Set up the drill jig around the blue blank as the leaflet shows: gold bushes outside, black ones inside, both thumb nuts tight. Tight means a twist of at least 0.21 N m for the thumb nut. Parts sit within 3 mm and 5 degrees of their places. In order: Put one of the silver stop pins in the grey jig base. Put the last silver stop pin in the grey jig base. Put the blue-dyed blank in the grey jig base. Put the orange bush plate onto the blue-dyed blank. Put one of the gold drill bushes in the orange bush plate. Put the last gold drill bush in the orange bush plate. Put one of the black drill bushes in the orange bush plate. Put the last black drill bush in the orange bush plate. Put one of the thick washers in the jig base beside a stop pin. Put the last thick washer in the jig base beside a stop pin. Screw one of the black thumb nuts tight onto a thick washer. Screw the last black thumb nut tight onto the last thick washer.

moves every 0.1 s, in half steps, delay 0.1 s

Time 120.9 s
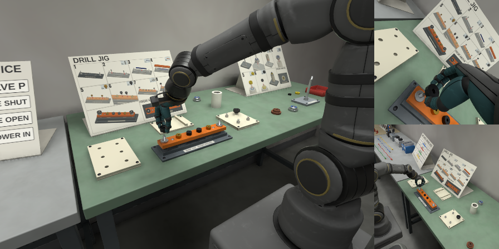C526 R483569386500600500448500585024t513521604i520557605m505557605e561492327

hold
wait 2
R502504502
R502510502
R502512502
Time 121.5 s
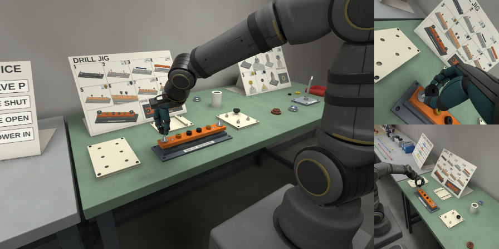C526 R483570386500600500448500585024t514521604i520557605m505557605e561492328

R500510502
R500508502
R500508502
R500508502
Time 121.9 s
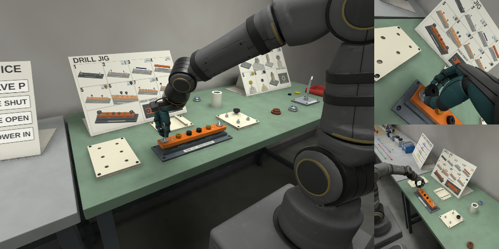C526 R483571386500600500448500585024t514521604i520557605m505557605e560492329

R500508502t500508498m500497499
hold
hold
hold
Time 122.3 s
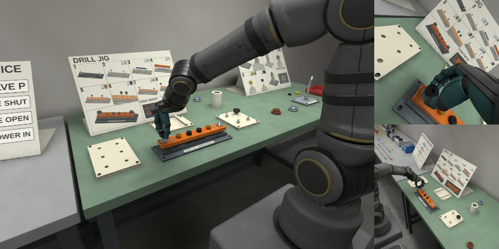C526 R483573386500600500448500585024t513521604i520557605m505557605e560493330

R502504502
R502506502
R500510502
R500510500
